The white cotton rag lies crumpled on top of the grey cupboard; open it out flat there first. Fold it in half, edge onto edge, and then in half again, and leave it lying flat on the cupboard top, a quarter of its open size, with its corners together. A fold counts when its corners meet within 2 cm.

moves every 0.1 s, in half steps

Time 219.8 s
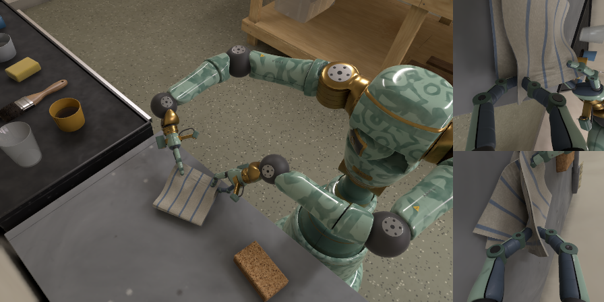C551 R478670369529553420512415448001t500499596i500511598e515641444 L498674362422561515443421524000t500496595i500486596e583646319

R498504502 L493510505
R500502502 L496508504
R500502500 L498506502
R502500500 L500504502
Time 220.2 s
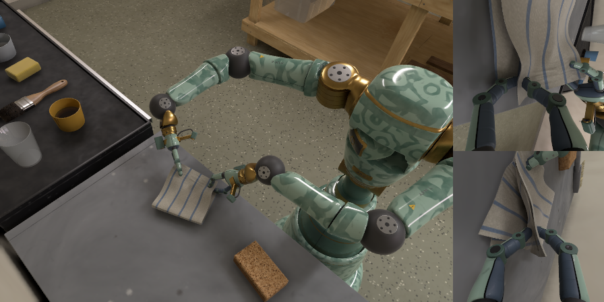C551 R477672370529553420512415448001t500499596i500511598e515641443 L496676363422561515443421523000t500496595i500486596e582647321

hold
hold
hold
R508504497492500499500
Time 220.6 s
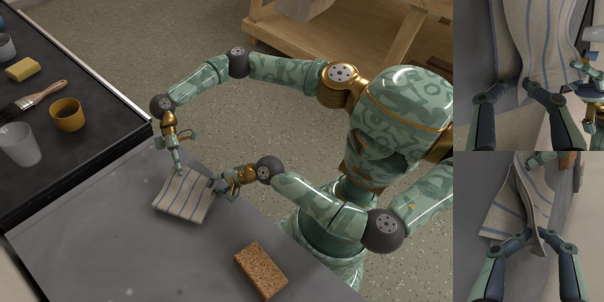C551 R477672370529552420513415449001t500499596i500511598e515641443 L496676364422561515443421524000t500497595i500486596e582647321

R515512492484500496500
R517520488481500494500
R517522488481500492500
R513522493489500495500
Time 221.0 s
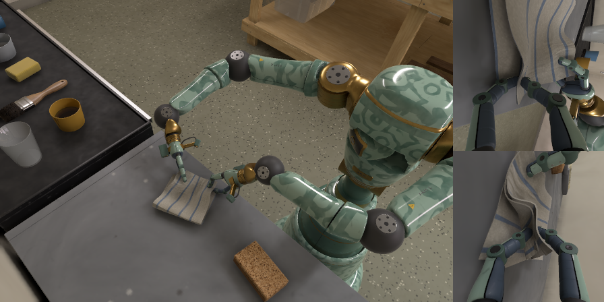C551 R480676367531540414508408461001t500499596i500511598e515644443 L496676364422561515443422524000t500497595i500486596e582647321

R506518499
R498510498
R494508497e494518483
R490506495
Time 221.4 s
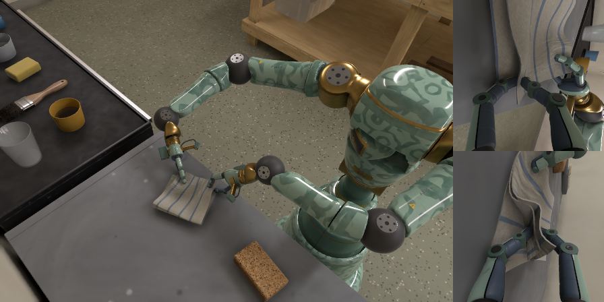C551 R479677367531540413508408461001t500500596i500511598e515646442 L497676364422561515443421524000t500497595i500486596e582647321

R490506497
R488504497
R490500497
R496490500504498502500e501506494
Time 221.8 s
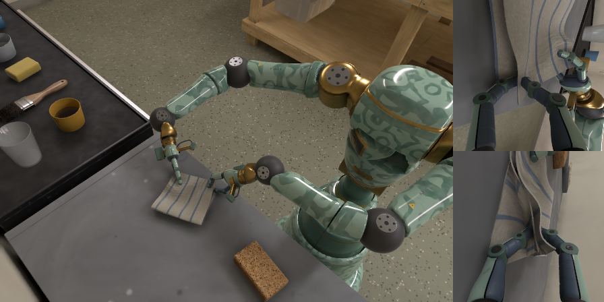C551 R477677366531540414508409460001t500500596i500511598e514647440 L496676364422561515443421524000t500497595i500486596e581647321

R500480504510500505500
R503474510517500506500
R505474513521500508500
R503484508515500506500
